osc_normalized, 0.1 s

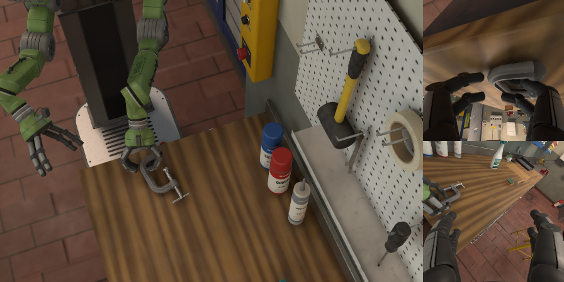R 584 -248 209, 77 39 -51, 62 -67 42, 126, tips 18 -74 147, 18 74 147, -18 74 147, -18 -74 147. L 603 -28 14, 59 -17 -79, 29 96 0, 29, tips 18 22 131, 18 -23 131, -18 -21 130, -18 21 130. Camera 1613 -114 1818, -49 16 -86, 34 94 -2

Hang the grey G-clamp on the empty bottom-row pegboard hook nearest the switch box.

[0.000, 0.000, 0.000, 0.000, 0.000, 0.000, -1.00, 0.000, 0.000, 0.000, 0.000, 0.000, 0.000, 0.000, 0.000, 0.000, 0.000, 0.000, 0.000, 0.000, 0.001, 0.048, 0.000, 0.000, 0.000, 0.51, 0.000, 0.000, 0.000, 0.000, 0.000, 0.000, 0.000, -0.003, 0.007, 0.000, 0.004, 0.007]
